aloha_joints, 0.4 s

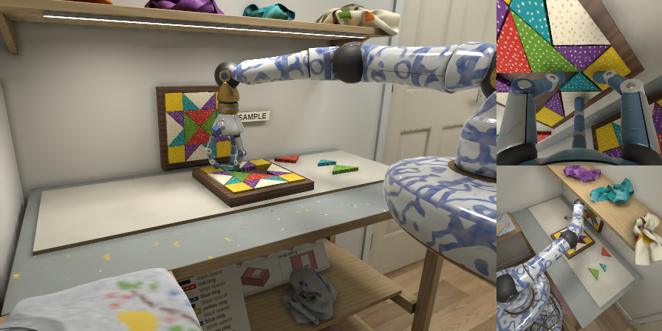R joints -4 85 74 49 -76 82 35, 624 284 55, 0 0 -100, 96 28 0, 49, tips 0 -33 146, 28 16 147, -28 16 147. Torso joints 545. Base. Camera -238 679 339, 84 -45 -29, -47 -88 2
[-0.064, 1.484, 1.299, 0.854, -1.325, 1.425, 0.604, 0.35, 0.000, -0.033, 0.146, 0.028, 0.016, 0.147, -0.028, 0.016, 0.147, 0.545, 0.000, 0.000, 0.000]

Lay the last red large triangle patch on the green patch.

[-0.049, 1.477, 1.300, 0.869, -1.322, 1.426, 0.594, 0.37, 0.000, -0.034, 0.146, 0.030, 0.017, 0.147, -0.030, 0.017, 0.147, 0.545, 0.000, 0.000, 0.000]
